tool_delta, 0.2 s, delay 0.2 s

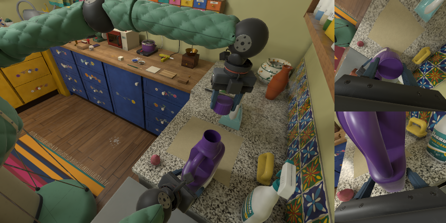R 107 555 258, 58 56 60, 72 0 -69, 84. L 198 321 400, 0 100 0, 99 0 -11, 56. Camera 639, 3 66 75, 100 -5 0

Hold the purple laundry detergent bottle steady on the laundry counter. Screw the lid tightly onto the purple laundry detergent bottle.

R499501501500499500490 L433504492500500490491
